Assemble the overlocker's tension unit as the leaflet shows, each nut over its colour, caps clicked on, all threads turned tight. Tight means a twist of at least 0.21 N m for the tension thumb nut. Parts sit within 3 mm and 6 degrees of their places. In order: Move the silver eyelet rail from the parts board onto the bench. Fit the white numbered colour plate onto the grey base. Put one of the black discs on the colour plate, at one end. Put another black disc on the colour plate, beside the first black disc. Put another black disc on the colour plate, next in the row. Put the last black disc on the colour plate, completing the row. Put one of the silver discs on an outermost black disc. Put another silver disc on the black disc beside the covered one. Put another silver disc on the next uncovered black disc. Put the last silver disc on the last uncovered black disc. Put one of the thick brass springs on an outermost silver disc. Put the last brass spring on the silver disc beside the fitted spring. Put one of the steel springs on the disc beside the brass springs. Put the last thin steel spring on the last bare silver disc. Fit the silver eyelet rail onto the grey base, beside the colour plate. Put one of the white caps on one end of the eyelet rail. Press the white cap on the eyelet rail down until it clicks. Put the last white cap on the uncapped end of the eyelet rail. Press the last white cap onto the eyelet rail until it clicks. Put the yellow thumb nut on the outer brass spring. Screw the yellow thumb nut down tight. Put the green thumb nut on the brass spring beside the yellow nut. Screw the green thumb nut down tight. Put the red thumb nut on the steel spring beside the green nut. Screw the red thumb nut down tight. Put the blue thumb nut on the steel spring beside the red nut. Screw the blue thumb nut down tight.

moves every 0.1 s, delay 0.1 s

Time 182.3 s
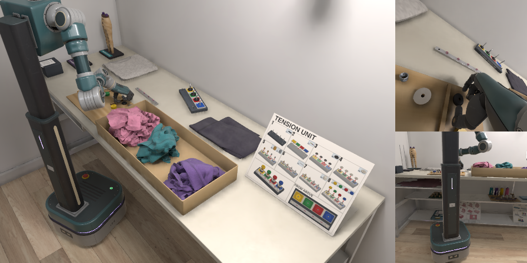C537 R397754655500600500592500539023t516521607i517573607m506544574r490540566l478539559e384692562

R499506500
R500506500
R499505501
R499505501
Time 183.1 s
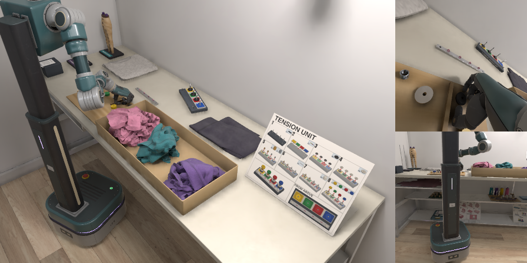C537 R397757655500600500592500539023t516521606i517573607m506544574r490540566l478539559e384693563

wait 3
Rt500503500i500497500
R500501500t500505500i500495500
Rt500503500i500498500
Rt500502500i500498500m500500499r500500499
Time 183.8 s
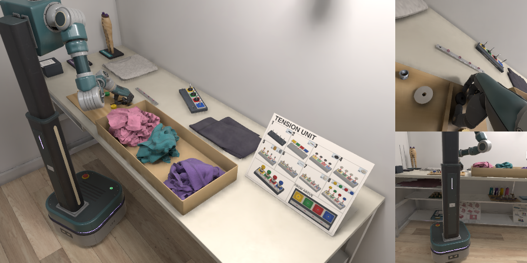C537 R397757655500600500592500539017t517524606i517570607m506544574r490540566l478539559e384693563

Rt500505499i501496499m500500497r500500497l501501498
Rt500508497i501492497
Rm500500497r500500497l501501497
Rt501507498i501493498m500500497r500500497
Rt501508498i501492498m500500497l500500498
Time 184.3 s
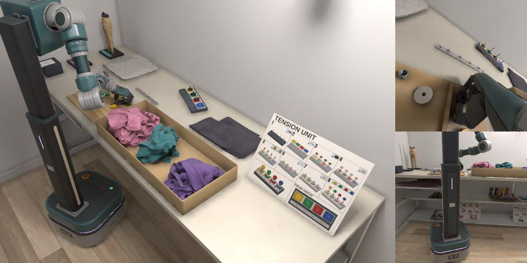C537 R397757655500600500592500539014t517527606i517568607m506544571r490540563l479540557e384693562

Rm500500497r500500497l500500498
Rt501509497i501491497m500500497l500500498
Rm500500497r500500497l500501498
hold
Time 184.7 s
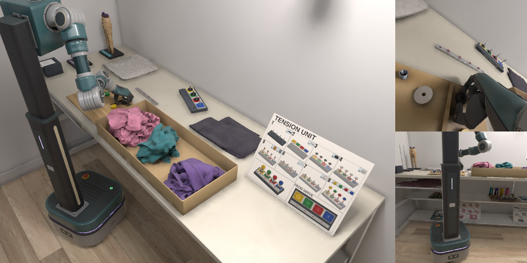C537 R397757655500600500592500539014t517527606i517568607m506544567r490540560l479540554e384692562

Rm500500497r500501497l500501498
hold
R499499500
R500490500m500501499r499501499l500501499
